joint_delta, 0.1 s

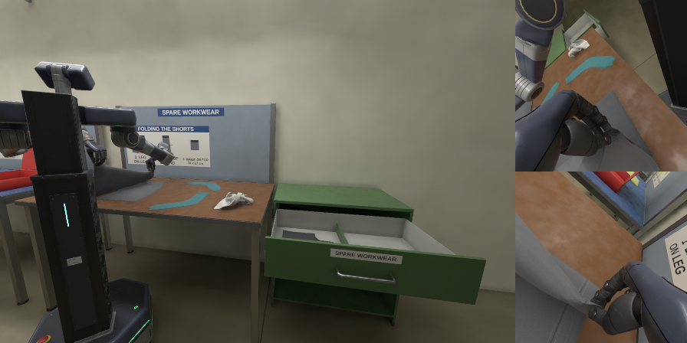R joints 45 66 -56 52 80 -77 -55, 616 -322 899, -1 0 -100, 64 77 -1, 1, tips 17 34 125, 22 51 126, 8 50 126, -12 47 122, -28 49 109. L joints 19 81 -71 105 112 -84 -43, 284 -33 1023, 0 1 -100, 64 77 0, 0, tips 15 -40 125, 23 -55 126, 5 -54 126, -13 -48 122, -28 -49 109. Torso joints 560. Base. Camera -1197 -309 1199, 85 -49 -18, -50 -87 1

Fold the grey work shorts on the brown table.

R507493506502505502489499t504539481i497478489m496487493r500500500l500500500 L480501493507486514521499t505460478i496522490m500513493r500500499l500500500 B500500500
